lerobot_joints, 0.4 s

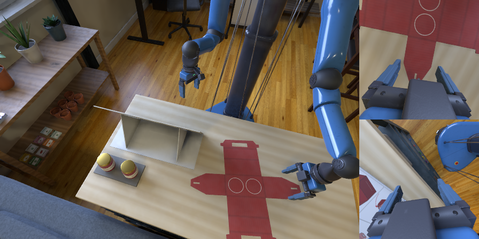R joints 1 -8 123 4 -108 108, 399 -207 101, 13 7 -99, -94 31 -10, 94. L joints 23 37 49 22 -85 -90, 631 355 47, 15 -34 -93, -91 -42 0, 94. Torso joints 802. Base. Camera 1032 84 847, -49 -28 -82, -47 88 -2
{"right_j1.pos": 1.3, "right_j2.pos": -7.9, "right_j3.pos": 122.9, "right_j4.pos": 4.2, "right_j5.pos": -107.5, "right_j6.pos": 108.4, "right_grip.pos": 100, "left_j1.pos": 22.6, "left_j2.pos": 36.6, "left_j3.pos": 48.8, "left_j4.pos": 21.9, "left_j5.pos": -85.2, "left_j6.pos": -89.7, "left_grip.pos": 100, "t1.pos": 801.7, "forward.pos": 0.0, "left.pos": 0.0, "turn_left.pos": 0.0}

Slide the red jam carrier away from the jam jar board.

{"right_j1.pos": 1.3, "right_j2.pos": -7.9, "right_j3.pos": 122.9, "right_j4.pos": 4.2, "right_j5.pos": -107.5, "right_j6.pos": 108.4, "right_grip.pos": 100, "left_j1.pos": 21.6, "left_j2.pos": 38.9, "left_j3.pos": 40.2, "left_j4.pos": 22.6, "left_j5.pos": -78.6, "left_j6.pos": -92.0, "left_grip.pos": 100, "t1.pos": 801.7, "forward.pos": 0.0, "left.pos": 0.0, "turn_left.pos": 0.0}
